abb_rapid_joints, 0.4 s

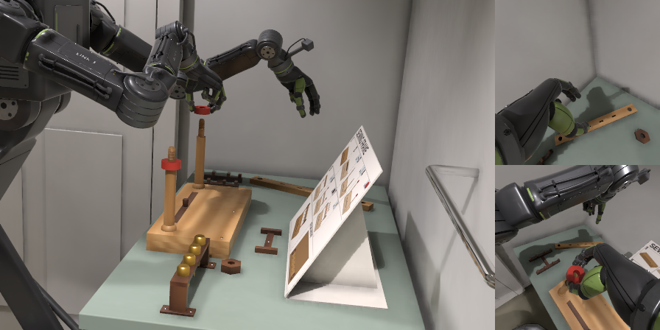R joints 65 0 -71 104 41 -82 67, 381 193 259, -14 27 -95, 86 50 1, 34, tips 16 24 124, 24 72 126, 7 73 125, -11 43 56, -22 41 51. L joints 53 28 -26 78 9 -92 81, 654 355 244, 31 -15 -94, -41 -91 1, 54, tips 15 -13 124, 24 -81 125, 7 -81 125, -10 -41 66, -22 -39 59. Torso joints 461. Base. Camera 694 -1436 547, -11 96 -25, 99 13 7
T_ROB_R: MoveAbsJ [65.1,-0.2,-70.9,104.0,41.0,-81.5,67.5], vmax, fine, tool0;
T_ROB_R: g_MoveTo 33.9;
T_ROB_R: Set_thumb [15.9,23.9,124.0];
T_ROB_R: Set_index [24.0,72.4,125.6];
T_ROB_R: Set_middle [6.6,73.2,124.7];
T_ROB_R: Set_ring [-10.5,42.6,55.9];
T_ROB_R: Set_little [-22.0,41.3,51.2];
T_ROB_L: MoveAbsJ [52.5,28.4,-25.5,77.8,8.9,-92.4,81.0], vmax, fine, tool0;
T_ROB_L: g_MoveTo 53.7;
T_ROB_L: Set_thumb [15.1,-12.6,124.3];
T_ROB_L: Set_index [23.7,-81.2,125.0];
T_ROB_L: Set_middle [6.7,-81.3,124.9];
T_ROB_L: Set_ring [-9.9,-40.5,65.5];
T_ROB_L: Set_little [-21.7,-38.7,59.3];
Set_torso [461.0];
Set_base [0.0,0.0,0.0];

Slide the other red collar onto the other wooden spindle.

T_ROB_R: MoveAbsJ [64.3,0.1,-71.5,104.6,40.2,-80.7,67.4], vmax, fine, tool0;
T_ROB_R: g_MoveTo 18.9;
T_ROB_R: Set_thumb [15.5,30.0,122.7];
T_ROB_R: Set_index [23.7,70.4,125.3];
T_ROB_R: Set_middle [6.6,68.7,123.4];
T_ROB_R: Set_ring [-9.9,42.2,56.0];
T_ROB_R: Set_little [-21.5,41.3,51.2];
T_ROB_L: g_MoveTo 53.9;
T_ROB_L: Set_index [23.7,-81.3,125.0];
T_ROB_L: Set_middle [6.7,-81.4,124.9];
T_ROB_L: Set_ring [-10.0,-40.6,65.4];
T_ROB_L: Set_little [-21.4,-38.7,59.4];
Set_base [0.0,0.1,0.0];
